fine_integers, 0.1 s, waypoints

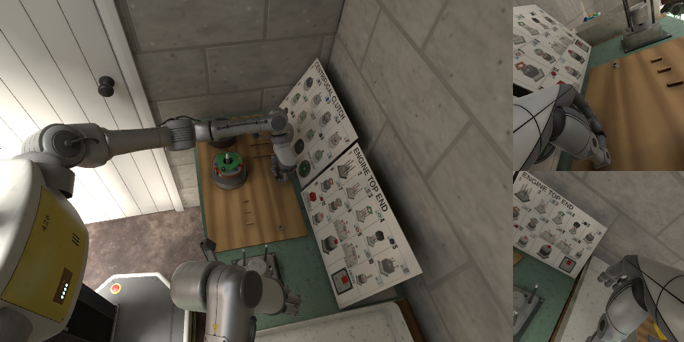R 553 -97 311, 0 0 -100, 100 0 0, 104, tips 9 -10 133, 25 112 135, 7 113 135, -11 113 131. L 664 416 17, -14 -10 -98, -47 88 -2, 0, tips 18 -38 123, 19 -63 125, 7 -47 80, -11 -43 71. Base. Camera 511 -262 1041, 6 57 -82, 100 -7 2
55325,-9657,31066,22210,22214,-44,10370,876,-995,13308,2489,11224,13492,653,11268,13535,-1138,11307,13135,66377,41603,1674,7156,-28897,884,45,1758,-3815,12269,1870,-6281,12479,708,-4679,7973,-1105,-4320,7084,0,0,0

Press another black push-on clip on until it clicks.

55330,-9686,31067,22211,22214,-25,10370,876,-993,13308,2491,11221,13493,655,11266,13535,-1140,11305,13136,66445,41544,1608,7286,-28808,810,0,1758,-4265,12065,1972,-5799,12169,708,-4680,7674,-1105,-4320,6884,-33,-8,-13
